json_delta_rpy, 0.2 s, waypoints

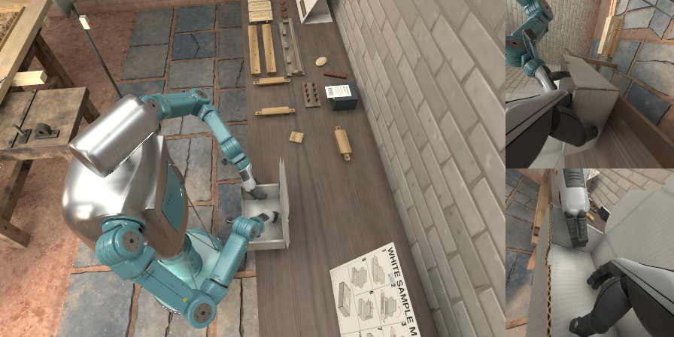R 445 -50 857, 2 0 -100, 70 72 1, 68, tips 14 4 124, 21 87 125, 4 86 125. L 441 108 870, 58 4 -81, -4 100 2, 18, tips 15 -45 122, 20 -78 125, 3 -77 124. Base. Camera 443 -566 2058, -2 55 -83, 100 -5 -6

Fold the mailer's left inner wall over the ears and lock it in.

{"right": {"position": {"x": -1.2, "y": -0.7, "z": -10.0}, "rotation": {"roll": 0.1, "pitch": 0.2, "yaw": 0.0}, "grip": 0.67, "thumb": {"thumb_x": 1.3, "thumb_y": 3.3, "thumb_z": 0.3}, "index": {"index_x": 0.2, "index_y": -0.4, "index_z": 0.1}, "middle": {"middle_x": 0.2, "middle_y": 1.0, "middle_z": 0.7}}, "left": {"position": {"x": -0.2, "y": 5.4, "z": -11.2}, "rotation": {"roll": 1.4, "pitch": 1.3, "yaw": 0.4}, "grip": 0.03, "thumb": {"thumb_x": 3.4, "thumb_y": -19.9, "thumb_z": -9.2}, "index": {"index_x": 0.5, "index_y": 20.0, "index_z": -3.9}, "middle": {"middle_x": 0.5, "middle_y": 5.9, "middle_z": -1.1}}}
